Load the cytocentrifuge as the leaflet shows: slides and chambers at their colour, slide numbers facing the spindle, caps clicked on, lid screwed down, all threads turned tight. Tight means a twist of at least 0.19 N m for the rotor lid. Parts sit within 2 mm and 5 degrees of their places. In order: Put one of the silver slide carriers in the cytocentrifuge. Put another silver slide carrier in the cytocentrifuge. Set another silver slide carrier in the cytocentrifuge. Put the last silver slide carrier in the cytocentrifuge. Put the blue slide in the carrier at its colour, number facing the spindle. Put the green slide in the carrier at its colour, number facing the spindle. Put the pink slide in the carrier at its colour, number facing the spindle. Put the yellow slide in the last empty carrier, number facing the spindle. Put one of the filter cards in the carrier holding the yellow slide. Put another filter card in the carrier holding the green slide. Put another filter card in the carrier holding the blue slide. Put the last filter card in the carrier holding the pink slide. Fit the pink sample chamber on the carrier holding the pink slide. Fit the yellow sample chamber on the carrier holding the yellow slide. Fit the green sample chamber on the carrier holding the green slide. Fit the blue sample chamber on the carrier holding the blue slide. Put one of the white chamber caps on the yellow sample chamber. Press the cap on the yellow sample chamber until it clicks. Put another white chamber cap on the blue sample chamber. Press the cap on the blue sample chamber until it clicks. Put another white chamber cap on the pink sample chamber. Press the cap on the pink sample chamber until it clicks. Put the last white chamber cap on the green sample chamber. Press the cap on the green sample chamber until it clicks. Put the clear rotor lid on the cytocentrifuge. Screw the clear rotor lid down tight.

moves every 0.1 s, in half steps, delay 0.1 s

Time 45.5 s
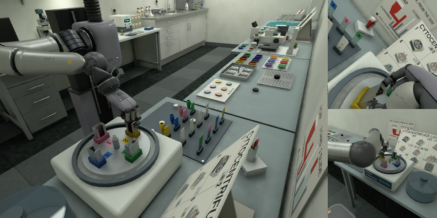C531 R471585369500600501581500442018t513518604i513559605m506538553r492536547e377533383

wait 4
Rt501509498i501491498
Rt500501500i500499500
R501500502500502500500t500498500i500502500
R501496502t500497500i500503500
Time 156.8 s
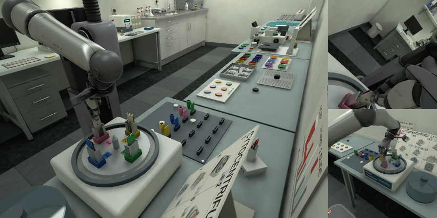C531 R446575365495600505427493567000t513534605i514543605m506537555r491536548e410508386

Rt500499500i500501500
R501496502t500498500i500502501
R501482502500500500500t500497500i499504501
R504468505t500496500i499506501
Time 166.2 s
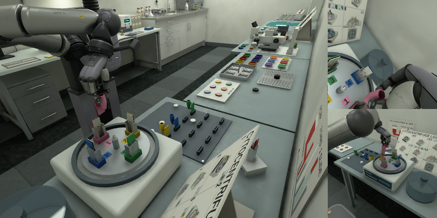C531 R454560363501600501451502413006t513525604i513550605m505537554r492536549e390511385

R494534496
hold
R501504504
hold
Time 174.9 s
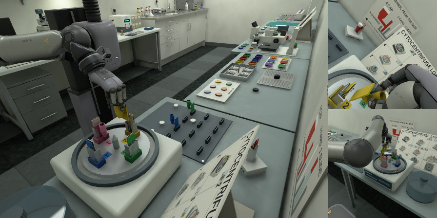C531 R466566363501600500581499442005t513526604i514550606m505537556r492535550e372530385

R512510515
R511514513496502499500
R507516508
R503518503
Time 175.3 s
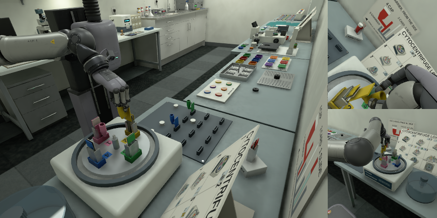C531 R468568365502600497581497441005t513526604i514550606m505537556r492535550e373529385

R501526502
R501536502
R501546502
R501548502
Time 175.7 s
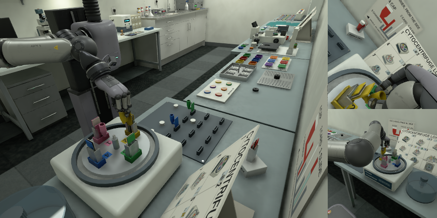C531 R468573365502600497581497441005t513526604i514550606m505537556r492535550e373530385

R501544502
R501534502
R501520502
hold
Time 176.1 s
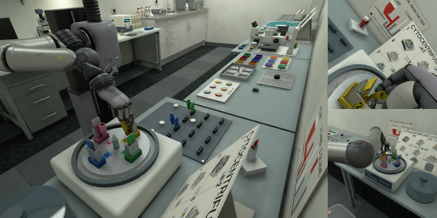C531 R468581365502600497581497441005t513526604i514550606m505537556r492535550e373531384

hold
hold
Rt501503499i500496499
Rt500501500i500499500
R501498502500498500500t500499500i500501500
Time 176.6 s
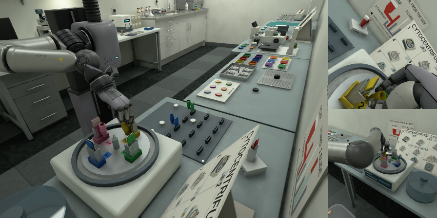C531 R468581365502600497581497441005t513525604i513550606m505537556r492535550e373532384

R501496502t500498500i500502500
R501480502t500497500i500503500
R503460503t500496500i500504500
R509438514500494500500t500490500i500512500m500500502r500499502
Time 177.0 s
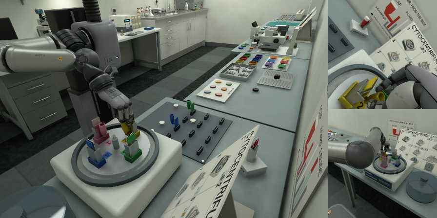C531 R468580365502600497581497442009t513523604i513553606m505537557r492535550e373532384

R522432530498484501500t500493500r500499504
R545460560498466501500i499508499r500499504
R567500590498446501500m500499504r500500503e550456490
R584532612498434501500r500500502e572454486
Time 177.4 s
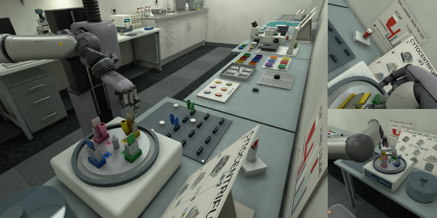C531 R473571371502600496588496453022t513516604i513563605m505537558r492534554e375527384

R589548621500428500500e589456487
R592552622500426500500e607458489
R592552624500424500500e619468493
R592552624498424501500e629482497
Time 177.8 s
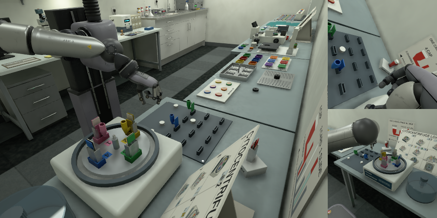C531 R488578391503600496600497493022t513515604i512564605m505536562r492534555e389518382

R590554625498426501500m500500501e636498504
R590554625498426501500e637520507
R590552625500426500500e637542514
R592552624500426500500e635562521
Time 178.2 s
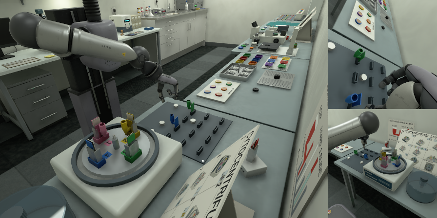C531 R502587410503600496595499532022t513515604i512564605m505536562r492534555e412517382

R589550621498428501500e631574531
R580546609497434499500
R567540595499444498500
R546534568499460498500
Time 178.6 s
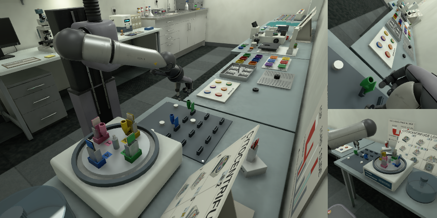C531 R519596432504600496569500572022t513515604i512564605m505536563r492534555e435528387

R529530545499474498500
R515520522
hold
hold
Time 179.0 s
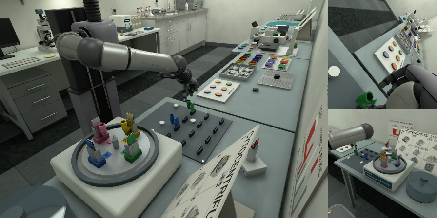C531 R524601439505600497558500582022t513515604i512564605m505536563r492534555e445535393

R498500501500500500500
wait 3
R501498502
R501506502t500505500i500496500
R501520504
R499532503i500496500
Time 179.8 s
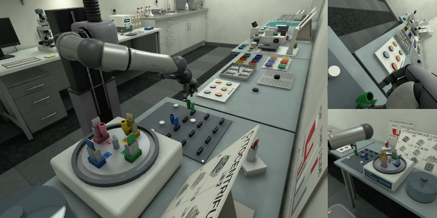C531 R524602439505600497558500582021t513516604i512563605m505536563r492534555e446536393

R499538503t500504500i500496500
R501532502t500504500i500496500
R501520502i500496500
Rt499504500i500496500
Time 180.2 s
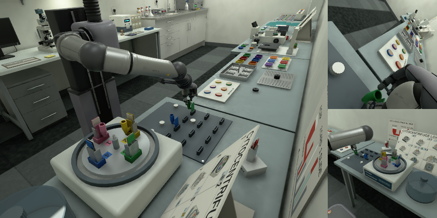C531 R524607440505600497558500582014t513521604i513559605m505536563r492534555e446539393

Rt499504500i500496500
Ri500496500
Rt500504500i500496500
Rt500501500i500499500
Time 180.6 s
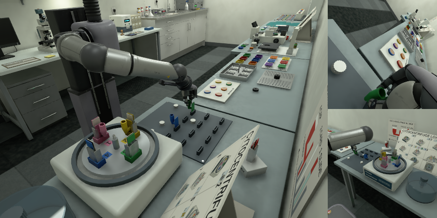C531 R524609440505600497558500582007t512525605i513554605m505536563r492534555e447539393

Rt501505499i501496499m500500499r500500499
Rt501506498i501495498m500500497r500500497
Rt501508498i501493498
R499488503m500500497
R499472503m500500497r500500498
R494452489r500500498
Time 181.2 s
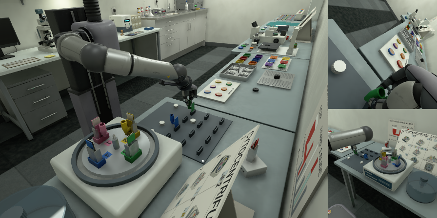C531 R524609440505600497558500582005t513527604i513553605m506536560r492534553e447539393

R485442469m500500497r500500498e468478478
R471436438r500501498e446478464
R457438405i501493498m500500498e430488455
R448438381501500502500
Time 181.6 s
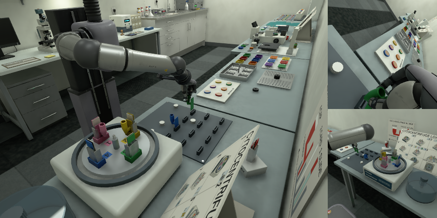C531 R522600435505600497558500582005t513527604i513553605m506536557r492534550e442535390

R444438369
R439438369501500504500m500501499r500501499
R438436371
R434438373
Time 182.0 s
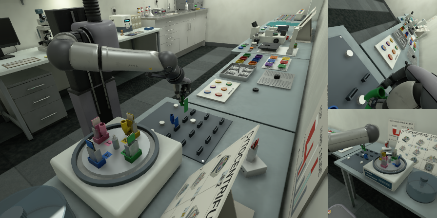C531 R514590416504600497558500582005t513527604i513553605m506536556r492535549e428533383

R431436374501500502500e432494482
R425438376e433496486
R422438380501500504500e443494491
R417438383e449492493
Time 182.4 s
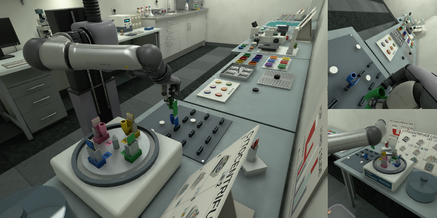C531 R501578390503600498558500582005t513527604i513553605m506537555r492536549e415531379

R414438387499500504500
R410438388
R408438389
R412450394501500502500
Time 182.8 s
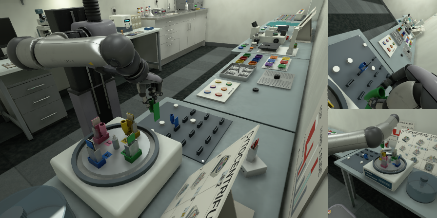C531 R486567370502600499558500582005t513527604i513553605m506537555r492536548e407529378

R417472402501500504500
R436500425
R462526454
R482532481
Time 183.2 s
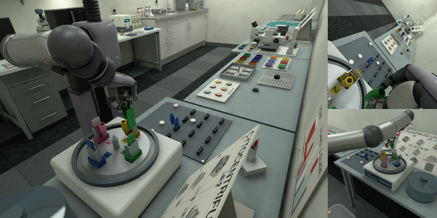C531 R471562352501600499558500582005t513527604i513553605m506537555r492536548e404528378

R494522496
hold
R501502504
hold
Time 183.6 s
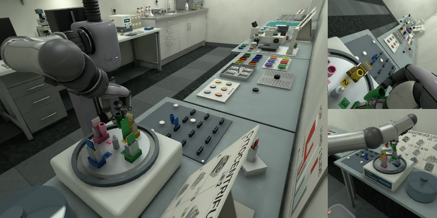C531 R469566349500600499558501582005t513527604i513553605m506537555r492536548e404529378

hold
R504504499504500499500
R504510494507498495500
R504516494
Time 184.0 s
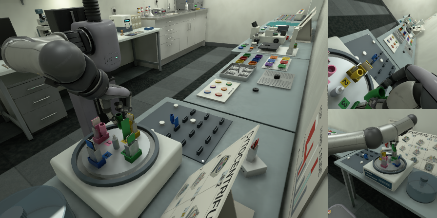C531 R469567349500600500558499582005t513527604i513553605m506537555r492536548e404529378

R503516497
R502516499502500499500
R501518502
R501526502
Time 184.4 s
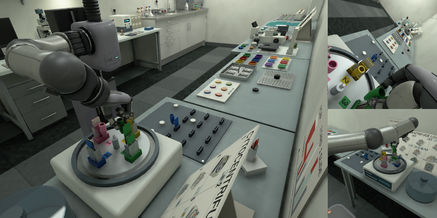C531 R470570348502600503557497582005t513527604i513553605m506537555r492536548e406531378

R501536504
R501544504e499526496
R501546502e497524499
R499540503
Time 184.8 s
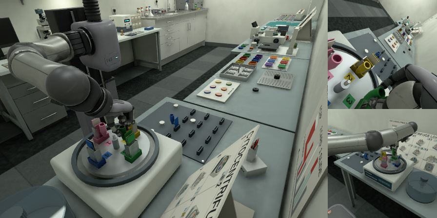C531 R470577348502600503557496582005t513527604i513553605m506537555r492536548e406533378

R499530503
R499516503
hold
hold
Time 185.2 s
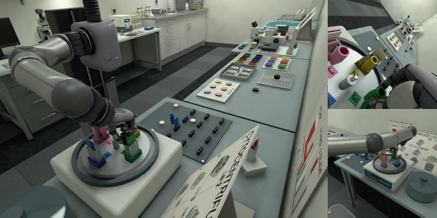C531 R470582348502600503557496582005t513527604i513553605m506537555r492536548e406536378

R501500502
hold
Rt500505499i501495499
Rt500502500i500498500
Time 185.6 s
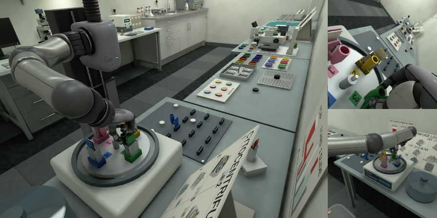C531 R470582348502600503557496582006t513526605i513553605m506537555r492536548e406536378

Rt500499500i500501500
R501498502500502500500t500498500i500502500
R501496502t500497500i500503500
R499482503t500496500i500504500
R500464506500498500500t500490500i500508500m500499503r500499503
R508448521m500500505r500499504
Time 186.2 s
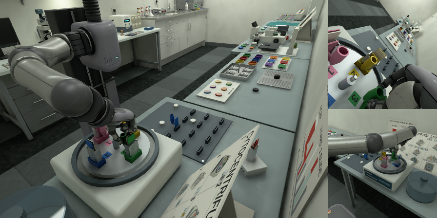C531 R470581348502600503558496581011t512523605i513557605m506537555r492536549e406536378

R521444541497498499500r500499505
R539460573m500500505r500499504
R555484603496500499500i500501500r500499503
R564504623497502499500e483500500
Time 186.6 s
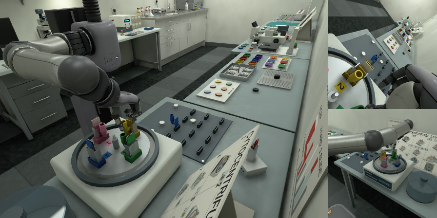C531 R475573356502600502557497582022t512515605i513563605m506537561r492534554e404532378

R567516631497502499500e496504499
R566524629497502499500e506506500
R566534629497500497500
R565544625497500497500
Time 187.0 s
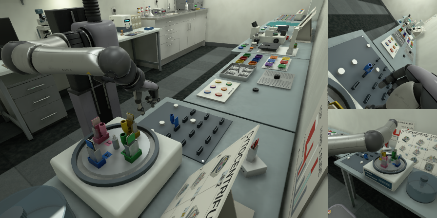C531 R485575375502600500558499582022t512515605i513563605m506537562r492534555e403532378

R564552623
R563558620497500499500
R561562614
R550572597497500499500e558520508
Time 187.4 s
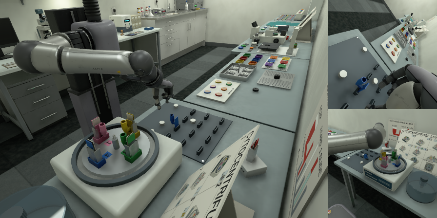C531 R497585399503600498558500582022t512515605i513563605m506537562r492534555e410533378

R538580574
R521572546
R511558524499500498500
R503534509
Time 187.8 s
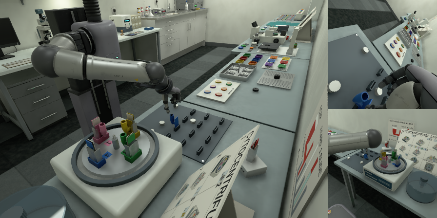C531 R503597410503600497558501582022t512515605i513563605m506537562r492534555e420536380

hold
hold
hold
hold
R501512502499500498500t500506500i500495500
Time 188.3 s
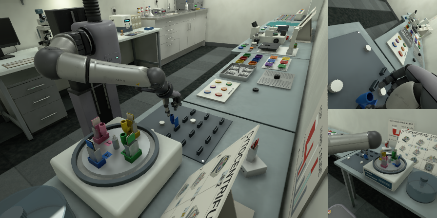C531 R504601411504600497558500582022t512515605i513563605m506537562r492534555e421538380

R501526502
R499538503t500506500
R499538503t500505500i500495500
R499526503t500505500i500495500
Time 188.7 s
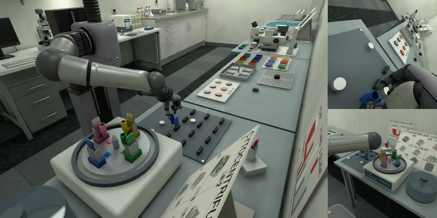C531 R504606411505600497558500582014t513521605i513559605m506537562r492534555e421539380

Rt500505500
R501502502t500505500i500495500
Rt500505500i500495500
Rt500501500i500498500
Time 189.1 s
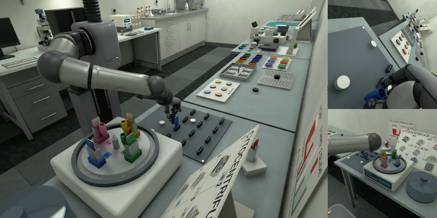C531 R504609411505600496558500582007t513525605i513554606m506537562r492534555e422541380

Rt500505498i500496498
Rt501508497i501493497m500500497r500500498
Ri501494498
Rt501509498i501493499r500500497
R499496503m500500497
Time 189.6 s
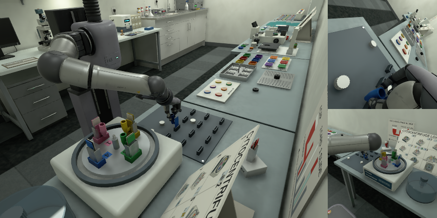C531 R504609411505600496558500582005t513527604i513553605m506537560r492534554e422541380

R499480503t500505499i501494499r500500498
R500460500t500504499i501495498m500500497r500501498
R498436494500504500500e479478495
R493418481502512499500
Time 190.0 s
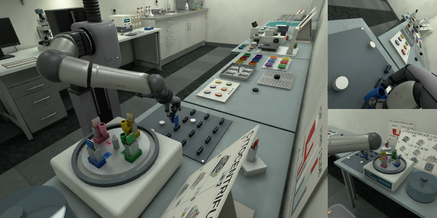C531 R504606411505600497558500582005t513527605i513553606m506537557r492534551e421539380

R484408450502528499500t500505499m499500501
R475406420503544501500
R468404397503558501500
R462404386504564501500
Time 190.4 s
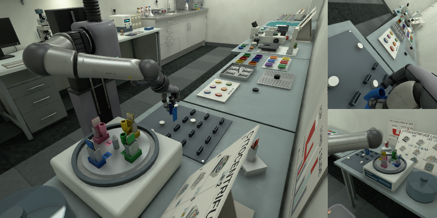C531 R502591403505600497569499573005t512526605i513553605m505537557r492535550e413534379

R459406381504568501500
R450410382503570501500e425480504
R440416383503574503500e422488507
R426424386503578503500e419494511
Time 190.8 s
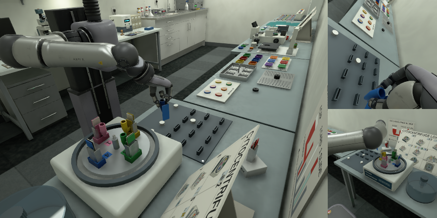C531 R494575383503600498592498540005t512526605i513553605m505537557r492535550e399528379

R409438391503582501500e409506514
R394452398501584502500
R383466409501584504500t501506498
R381478418501582504500t501507498i501494499m500500499
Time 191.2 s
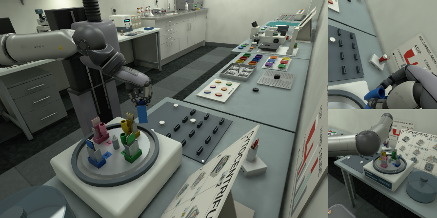C531 R480564363501600499600499493005t512527605i513553605m505537557r492535550e384528381

R392492431501572504500i501493499r500500499
R409502444501560502500t501508498i501492498m500500498
R439520463501540502500r500501498
R467532480501522502500t501506498i501493498
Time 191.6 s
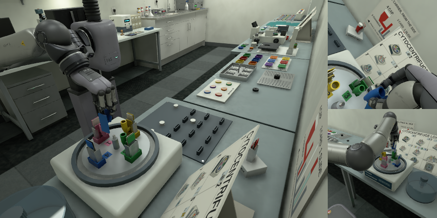C531 R460562350499600500587501450005t513527604i513553606m505537556r492535550e371534385

R487528494499510503500t501505499i500496499r500501500
Rm500500501r500500501
Rr500499502
hold
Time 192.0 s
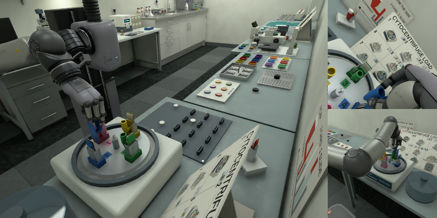C531 R456566347499600500581501442005t513527605i513553605m505537555r492536549e369537386

hold
R496504499497498497500
R490508497493496494500
R488514496493496494500
